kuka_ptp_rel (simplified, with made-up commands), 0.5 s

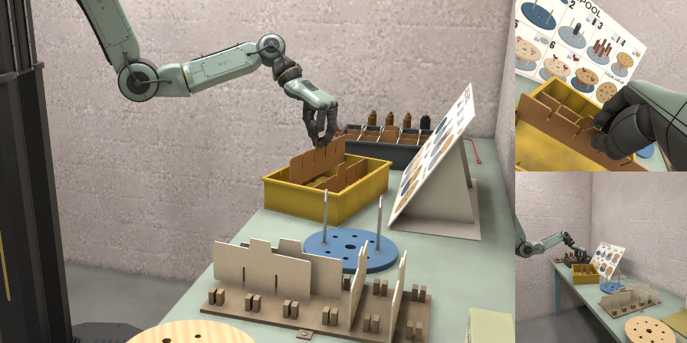R joints -10 14 93 -29 -77 43, 675 17 155, 7 -5 -100, 82 -57 8, 0, tips 19 45 148, 31 63 150, 8 64 149, -14 51 67. Torso joints 774. Base. Camera 568 -1422 541, -4 95 -31, 100 4 0

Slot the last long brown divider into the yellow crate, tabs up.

PTP_REL {A1 0.07, A2 -1.08, A3 -6.85, A4 -1.16, A5 7.09, A6 4.05}
